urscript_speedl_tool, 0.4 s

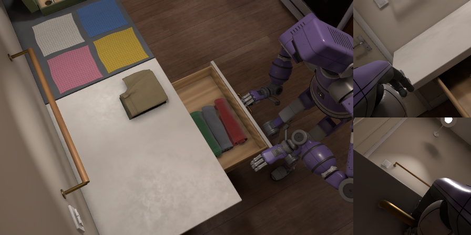R 355 1705 889, -78 47 -41, -42 -88 -22, 0, tips 13 39 123, 20 46 124, 5 46 122, -11 44 120. L 384 1559 529, -26 96 -9, 85 28 44, 74, tips 15 -3 125, 21 -91 125, 4 -91 125, -13 -92 121. Base. Camera 2415, 0 90 44, 100 0 0

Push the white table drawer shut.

speedl(in_tool([0.001, 0.033, 0.063, 0.00, 0.00, 0.00]), a=5) # right
rq_move(255) # right
set_thumb([0.000, 0.000, 0.000]) # right
set_index([0.000, 0.000, 0.000]) # right
set_middle([0.000, 0.000, 0.000]) # right
set_ring([0.000, 0.000, 0.000]) # right
speedl(in_tool([0.000, 0.000, 0.000, 0.00, 0.00, 0.00]), a=5) # left
rq_move(60) # left
set_thumb([0.000, 0.000, 0.000]) # left
set_index([0.000, 0.000, 0.000]) # left
set_middle([0.000, 0.000, 0.000]) # left
set_ring([0.000, 0.000, 0.000]) # left
set_base([0.000, 0.000, 0.000])
